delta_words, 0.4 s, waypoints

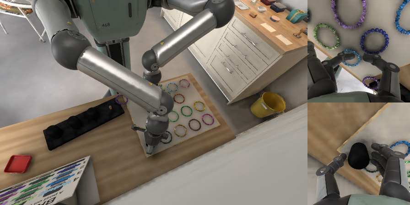R 50 665 171, -1 100 -1, 21 1 98, 63, tips 0 -41 145, 23 39 147, 0 40 147, -23 39 147. L 44 676 410, 4 99 11, -38 12 -92, 17, tips 0 18 129, 23 -102 129, 0 -16 130, -23 -103 129. Base. Camera 713, 8 86 50, 100 -9 0

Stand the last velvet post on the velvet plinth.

R left 1 down 1 near 1 tipaway 0 close 33t500518500i500483500m500482500r500483500 L away 1 close 1t500500500i500500500m500499500r500501500 B500500500
